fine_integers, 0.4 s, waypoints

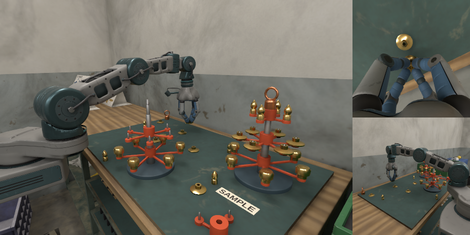R 714 -66 83, 6 -3 -100, 98 19 5, 12, tips 0 -16 157, 15 0 157, 0 14 157, -16 0 157. Base. Camera 87 -739 339, 61 75 -26, 78 -63 -1
71405,-6575,8253,19635,23702,263,1156,0,-1606,15683,1500,0,15706,0,1450,15718,-1565,0,15652,0,0,0

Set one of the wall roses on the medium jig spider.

60218,-9109,17451,18683,22286,665,0,0,-924,15371,383,0,15165,0,325,15172,-549,0,15151,2,0,-4
